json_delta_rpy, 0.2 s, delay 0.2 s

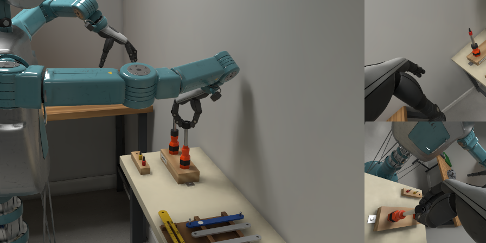R 559 -105 187, 10 16 -98, -79 61 2, 19, tips 15 31 124, 24 65 125, 7 65 125. L 420 246 292, 0 0 -100, -100 0 0, 96, tips 15 12 123, 21 -106 124, 4 -106 125. Base. Camera 91 -1351 705, 32 88 -36, 94 -33 3

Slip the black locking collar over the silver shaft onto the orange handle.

{"right": {"position": {"x": 0.1, "y": -0.2, "z": -0.7}, "grip": 0.04, "thumb": {"thumb_x": -1.0, "thumb_y": 0.4, "thumb_z": 0.0}, "middle": {"middle_x": -0.8, "middle_y": -0.4, "middle_z": -1.2}}}
